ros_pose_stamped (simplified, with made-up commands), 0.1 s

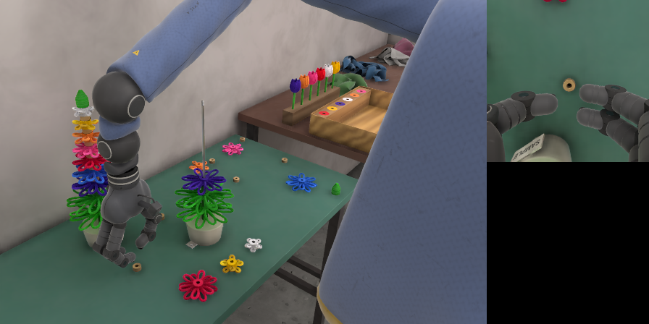R 573 275 45, -1 -1 -100, -30 95 0, 22, tips 0 -23 159, 15 22 160, -15 22 160. Camera -119 553 674, 67 -56 -49, -63 -78 3
pose: {position: {x: 0.5726, y: 0.2749, z: 0.0455}, orientation: {x: 0.154, y: -0.988, z: 0.002, w: 0.004}}
gripper: {position: 0.0224}
thumb: {thumb_x: 0.0000, thumb_y: -0.0231, thumb_z: 0.1586}
index: {index_x: 0.0152, index_y: 0.0220, index_z: 0.1600}
middle: {middle_x: -0.0152, middle_y: 0.0217, middle_z: 0.1602}

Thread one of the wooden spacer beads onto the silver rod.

pose: {position: {x: 0.5723, y: 0.2747, z: 0.0376}, orientation: {x: 0.154, y: -0.988, z: 0.002, w: 0.004}}
gripper: {position: 0.0227}
thumb: {thumb_x: 0.0000, thumb_y: -0.0233, thumb_z: 0.1587}
index: {index_x: 0.0152, index_y: 0.0223, index_z: 0.1601}
middle: {middle_x: -0.0152, middle_y: 0.0220, middle_z: 0.1603}
